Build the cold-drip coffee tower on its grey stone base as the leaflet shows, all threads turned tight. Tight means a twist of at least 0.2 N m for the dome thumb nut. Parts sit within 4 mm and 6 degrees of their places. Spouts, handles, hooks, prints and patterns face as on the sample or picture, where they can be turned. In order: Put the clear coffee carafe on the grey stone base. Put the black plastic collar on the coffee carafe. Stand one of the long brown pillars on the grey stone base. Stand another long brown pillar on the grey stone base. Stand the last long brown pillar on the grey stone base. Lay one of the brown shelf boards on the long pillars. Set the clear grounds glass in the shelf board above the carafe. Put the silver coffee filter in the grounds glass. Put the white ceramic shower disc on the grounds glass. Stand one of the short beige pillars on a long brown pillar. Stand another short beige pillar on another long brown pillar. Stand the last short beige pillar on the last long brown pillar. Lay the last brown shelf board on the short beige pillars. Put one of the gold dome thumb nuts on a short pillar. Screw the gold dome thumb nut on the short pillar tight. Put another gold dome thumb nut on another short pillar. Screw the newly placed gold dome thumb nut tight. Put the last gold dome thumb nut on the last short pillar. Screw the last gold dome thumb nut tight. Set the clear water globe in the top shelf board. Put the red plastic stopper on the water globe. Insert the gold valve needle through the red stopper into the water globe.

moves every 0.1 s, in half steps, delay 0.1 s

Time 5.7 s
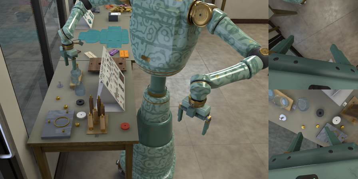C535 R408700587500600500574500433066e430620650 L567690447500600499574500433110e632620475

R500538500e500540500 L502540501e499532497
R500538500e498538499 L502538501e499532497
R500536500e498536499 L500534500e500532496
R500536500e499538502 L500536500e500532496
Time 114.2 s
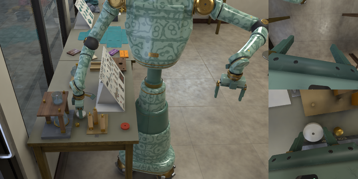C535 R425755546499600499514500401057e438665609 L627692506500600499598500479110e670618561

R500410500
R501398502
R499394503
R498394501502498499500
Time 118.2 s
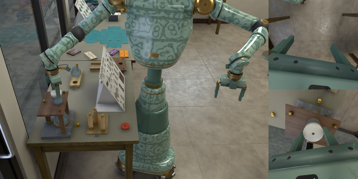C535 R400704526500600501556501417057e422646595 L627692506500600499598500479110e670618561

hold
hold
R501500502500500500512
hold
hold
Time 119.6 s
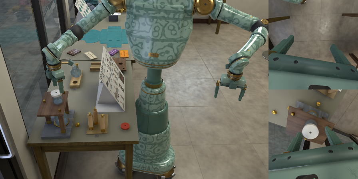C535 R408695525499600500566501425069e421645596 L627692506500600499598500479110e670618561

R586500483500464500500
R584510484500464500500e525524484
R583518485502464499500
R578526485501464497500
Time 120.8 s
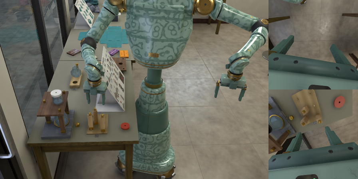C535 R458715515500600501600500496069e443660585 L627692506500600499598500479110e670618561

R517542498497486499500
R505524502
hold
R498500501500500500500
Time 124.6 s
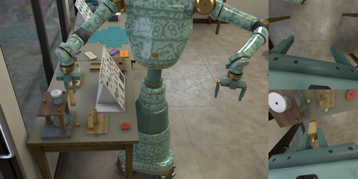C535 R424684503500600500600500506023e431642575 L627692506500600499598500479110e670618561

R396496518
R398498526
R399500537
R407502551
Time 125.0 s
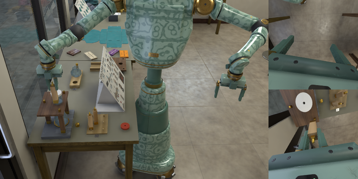C535 R399683509501600500600499506023e424635576 L627692506500600499598500479110e670618561

R414502560
R429514559500498500500
R447526549
R468532529
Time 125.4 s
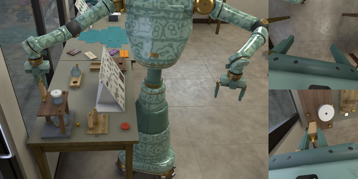C535 R383687521501600500600499507023e419634584 L627692506500600499598500479110e670618561

R488532511
R499520503
hold
hold
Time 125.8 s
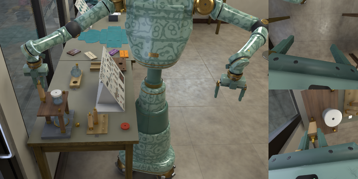C535 R381691523500600500600500507023e419635584 L627692506500600499598500479110e670618561

hold
R500498500
R501500502
R501502506
R499502510501500502500
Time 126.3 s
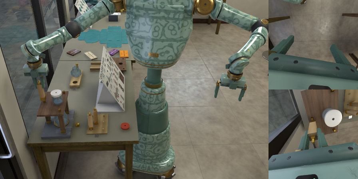C535 R381691523500600500600500507023e419635584 L627692506500600499598500479110e670618561

R499502510
R499504510
R500504509498500501500
R500506509
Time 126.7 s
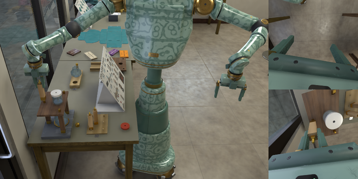C535 R381692525499600500600501507023e419636587 L627692506500600499598500479110e670618561

R500508509
R500508504
R499510503501500502500
R500510500
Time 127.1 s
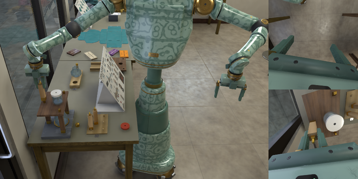C535 R381694526499600500600501507023e418637589 L627692506500600499598500479110e670618561

R502510499
R500508500500498500500
R501512502500496500500
R501516502500494500500
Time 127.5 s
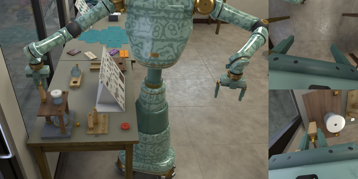C535 R381696526498600500600502508023e419637588 L627692506500600499598500479110e670618561

R501518502502494499500
R500520500502496499500
R500522500
R501522502
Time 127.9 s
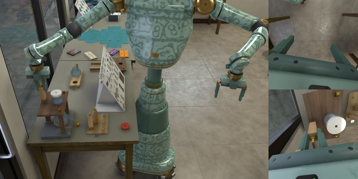C535 R381697526498600500599502511023e419638587 L627692506500600499598500479110e670618561

R499524503
R499522503
hold
R501516502
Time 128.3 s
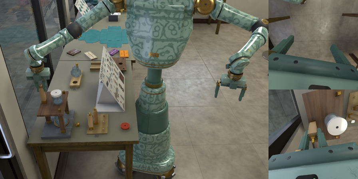C535 R381699526498600500599502511023e420638587 L627692506500600499598500479110e670618561

hold
hold
R501508502
R501500502
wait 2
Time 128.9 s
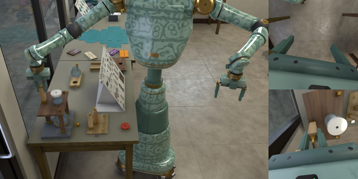C535 R381699526498600500599502511023e420638588 L627692506500600499598500479110e670618561

R501498502
hold
R500500500500498500514
hold
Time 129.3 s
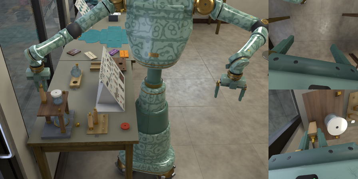C535 R381699526498600500599502511023e420638588 L627692506500600499598500479110e670618561

hold
hold
R498496501
R498486501
R501470502
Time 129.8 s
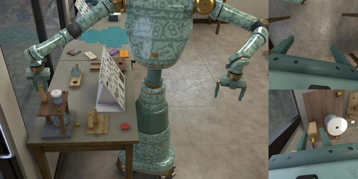C535 R381699526498600500599502512037e419638588 L627692506500600499598500479110e670618561

R501450502
R503436501
R509436500
R524446498
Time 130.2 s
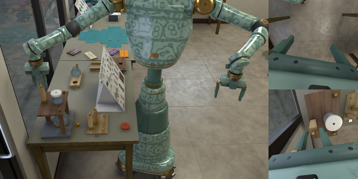C535 R381689526498600500599502512037e417636590 L627692506500600499598500479110e670618561

R550462496501498497500
R576478493501496497500
R593492491502494499500
R599506490502494499500
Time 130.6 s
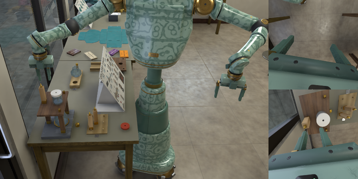C535 R391680525498600500599502513037e416635593 L627692506500600499598500479110e670618561

R599524490499494498500e517530502
R596542489
R590556490501496497500
R584562491501494497500
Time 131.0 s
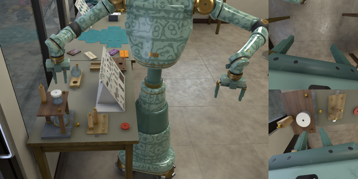C535 R415686522498600499598502517037e420643593 L627692506500600499598500479110e670618561

R578568492501494497500
R571574493501494497500
R569578492499494498500
R564578492499494498500
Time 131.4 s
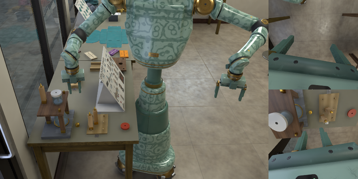C535 R431702520500600500598500522037e428652592 L627692506500600499598500479110e670618561

R556576495
R543574495500496500500e541536496
R526558497
R512538501
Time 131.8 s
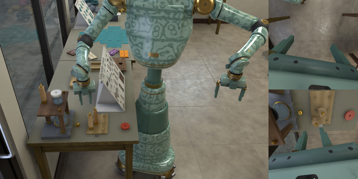C535 R442719519501600501597499525037e437659590 L627692506500600499598500479110e670618561

R503518501
hold
hold
hold
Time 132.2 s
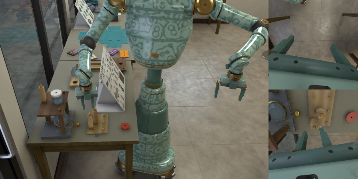C535 R443722519500600500597499525037e438659590 L627692506500600499598500479110e670618561

R504514495498500501500
R508530493
R507544496498500501500
R502550499
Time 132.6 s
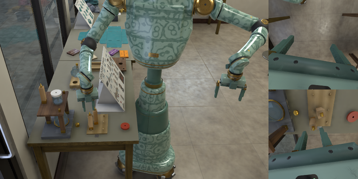C535 R444728518500600500597500526037e440661589 L627692506500600499598500479110e670618561

R500552500
R500548500
R500538500
R500526500
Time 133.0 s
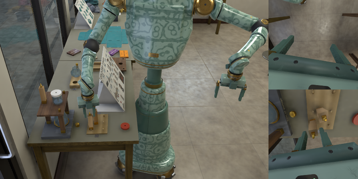C535 R444738518500600500597500526037e443662588 L627692506500600499598500479110e670618561

R500514500
hold
hold
hold
R499498503500500500463
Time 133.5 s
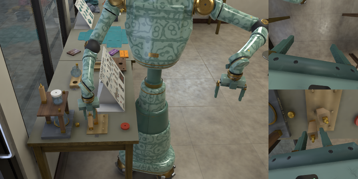C535 R444740518500600499597501526037e444662587 L627692506500600499598500479110e670618561

hold
R500500500
hold
R500492500
R500480500
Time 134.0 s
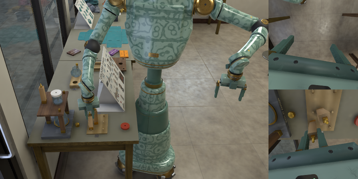C535 R444740518500600499597500526023e444662587 L627692506500600499598500479110e670618561

R497462499499496498500
R495446498499486498500
R484430495500472500500
R466420491500454500500
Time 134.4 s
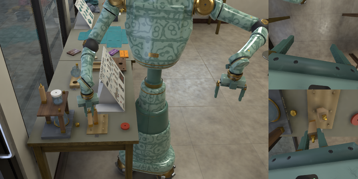C535 R443731518500600499594500533023e439660589 L627692506500600499598500479110e670618561

R454418486500442500500
R448422485500438500500
R448428485500438500500
R448432485500438500500
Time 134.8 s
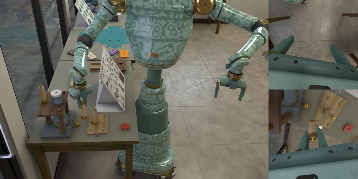C535 R433714515501600499572500569023e431652587 L627692506500600499598500479110e670618561

R448432485500438500500
R448430485500438500500
R447430486498438501500
R444430485499440503500
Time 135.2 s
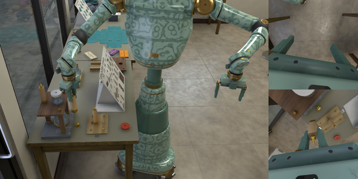C535 R422699511501600500533500594023e426644583 L627692506500600499598500479110e670618561

R448440485501448502500
R454458486500462500500
R467484489500474500500
R481510494498484501500
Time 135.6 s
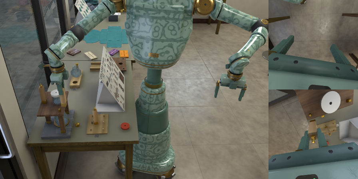C535 R411688508501600500499500600023e425638578 L627692506500600499598500479110e670618561

R493520499498492501500
hold
R503502501
hold
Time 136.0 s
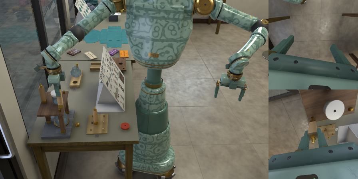C535 R409691508501600499493501600023e425639578 L627692506500600499598500479110e670618561

hold
hold
hold
R501498502
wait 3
R496502500
R493504499
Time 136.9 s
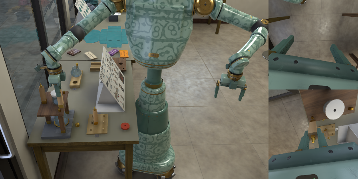C535 R410691508501600499493501600023e425639579 L627692506500600499598500479110e670618561

R491504500501498502500
R491504500
R491506500
R493506499
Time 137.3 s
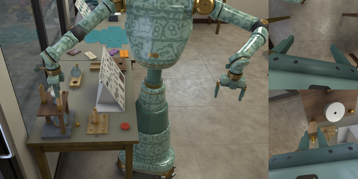C535 R408692507500600500492500600023e426639577 L627692506500600499598500479110e670618561

R493506499
R496506500501500502500
R497508499
R500510500
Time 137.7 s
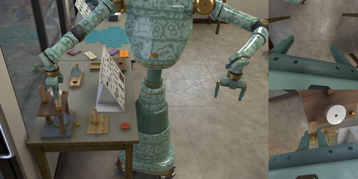C535 R407694507500600501492499600023e426639577 L627692506500600499598500479110e670618561

R501510502
R501510502500498500500
R499514503500496500500
R498516501500496500500
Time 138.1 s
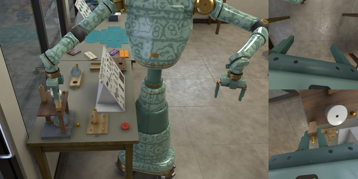C535 R407696507499600500491500600023e427639577 L627692506500600499598500479110e670618561

R500518500502494499500
R501518502502494499500
R501520502
R499520503
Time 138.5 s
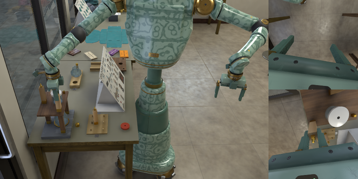C535 R406698507500600501488499599023e427640576 L627692506500600499598500479110e670618561

R499520503
R501520502
R501520502
R497502499500500500500
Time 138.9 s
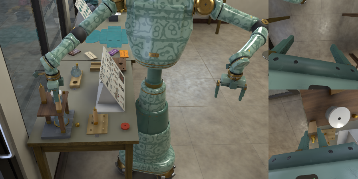C535 R406699507500600500488500599023e428640576 L627692506500600499598500479110e670618561

R498502501
hold
hold
hold
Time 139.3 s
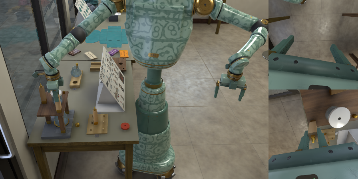C535 R406699507500600500488500599023e427640576 L627692506500600499598500479110e670618561

hold
R500502500500500500514
R501502502
hold
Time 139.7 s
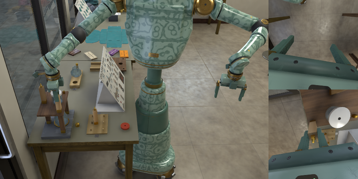C535 R406699507500600500488500599037e427640576 L627692506500600499598500479110e670618561

hold
hold
R500488500
R500474500
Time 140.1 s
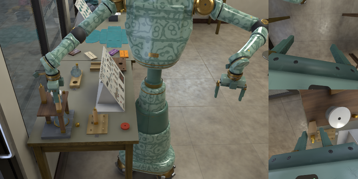C535 R407699507500600500488500599037e427640576 L627692506500600499598500479110e670618561

R500454500
R501440502
R504442503
R510454506502498499500
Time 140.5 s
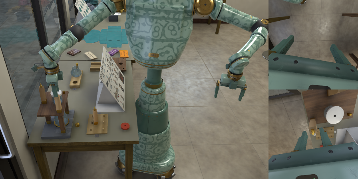C535 R407687507500600500488500599037e424637578 L627692506500600499598500479110e670618561

R526478513502496499500
R539504522500496500500
R555532529500496500500
R566548534500494500500
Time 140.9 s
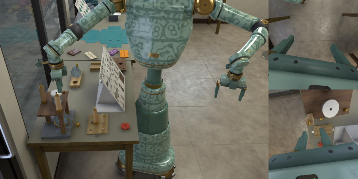C535 R413686511499600500485500599037e423638581 L627692506500600499598500479110e670618561

R573558538502492499500
R573560538501492497500
R573560538501492497500
R573560538500492500500
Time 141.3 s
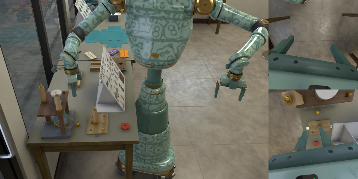C535 R431700520500600501479499598037e424647591 L627692506500600499598500479110e670618561

R572562536500490500500
R569562535500490500500
R560564531500494500500e529538523
R548566526502494499500
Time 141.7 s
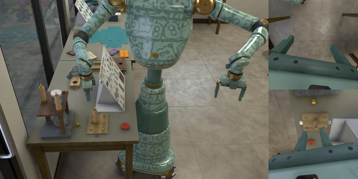C535 R446714527499600500473499596037e429655597 L627692506500600499598500479110e670618561

R530554518
R514540508499498498500
R504522503
hold
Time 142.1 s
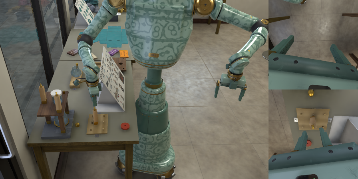C535 R450723529500600501471499596037e432658598 L627692506500600499598500479110e670618561

hold
R500522500
R500546500
R500560500
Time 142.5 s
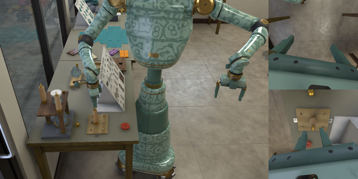C535 R450727529500600501471499596037e433659598 L627692506500600499598500479110e670618561

R499562498498500501500
R498554501
R501538502
R500520500
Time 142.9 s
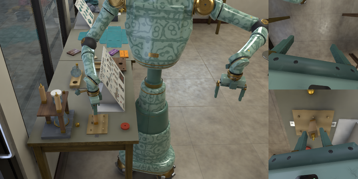C535 R449739529500600500471500596037e438662597 L627692506500600499598500479110e670618561

R500506500
hold
hold
R500500500500500500463
hold
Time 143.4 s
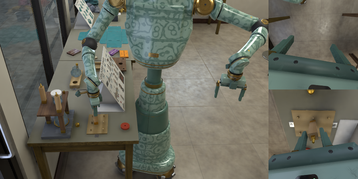C535 R450741529500600500471500596035e439663597 L627692506500600499598500479110e670618561

R500498500
hold
hold
R501486502
R499470503
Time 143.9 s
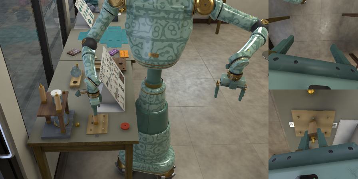C535 R450741529500600500471500596023e439663597 L627692506500600499598500479110e670618561

R495452503500502500500
R488438504500504500500
R470426512500506500500
R451420522502508499500
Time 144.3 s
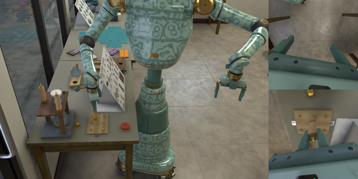C535 R449731530499600500472500596023e435660599 L627692506500600499598500479110e670618561

R438420529502510499500e450460534
R433422532500510500500
R429426532500510500500
R429426532502510499500
